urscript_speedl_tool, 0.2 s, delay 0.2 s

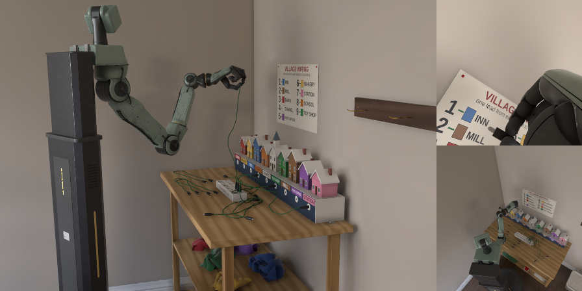R 127 104 2433, 85 53 0, 52 -84 -18, 0, tips 23 42 129, 25 65 131, 8 54 76, -14 52 67. Base. Camera 613, 0 17 99, 100 2 0

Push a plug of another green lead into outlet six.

speedl(in_tool([-0.157, -0.203, 0.212, 0.25, -0.78, -0.72]), a=5)
rq_move(255)
set_thumb([0.000, -0.013, 0.004])
set_index([0.000, 0.010, 0.005])
set_middle([0.000, 0.000, 0.000])
set_ring([0.000, 0.000, 0.000])
set_base([0.000, 0.000, 0.00])
